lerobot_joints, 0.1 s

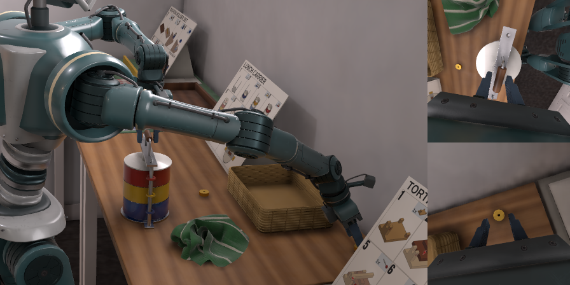R joints 81 40 -115 53 -103 39 -129, 658 -421 893, 47 -19 -86, -38 -93 0, 42. L joints 96 15 -93 118 94 -86 -11, 308 -5 1061, 1 0 -100, -92 40 0, 30. Torso joints 483. Base. Camera -531 -1379 1668, 57 74 -35, 81 -58 8
{"right_j1.pos": 81.0, "right_j2.pos": 39.6, "right_j3.pos": -114.7, "right_j4.pos": 52.6, "right_j5.pos": -102.6, "right_j6.pos": 38.9, "right_j7.pos": -129.4, "right_grip.pos": 39, "left_j1.pos": 95.9, "left_j2.pos": 15.2, "left_j3.pos": -93.0, "left_j4.pos": 118.2, "left_j5.pos": 94.0, "left_j6.pos": -86.4, "left_j7.pos": -10.7, "left_grip.pos": 27, "t1.pos": 482.7, "forward.pos": 0.0, "left.pos": 0.0, "turn_left.pos": 0.0}

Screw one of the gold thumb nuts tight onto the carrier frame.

{"right_j1.pos": 77.0, "right_j2.pos": 35.7, "right_j3.pos": -112.7, "right_j4.pos": 43.5, "right_j5.pos": -98.4, "right_j6.pos": 36.9, "right_j7.pos": -135.6, "right_grip.pos": 39, "left_j1.pos": 95.9, "left_j2.pos": 15.2, "left_j3.pos": -93.0, "left_j4.pos": 118.1, "left_j5.pos": 94.0, "left_j6.pos": -86.4, "left_j7.pos": -10.8, "left_grip.pos": 27, "t1.pos": 482.8, "forward.pos": 0.0, "left.pos": 0.0, "turn_left.pos": 0.0}
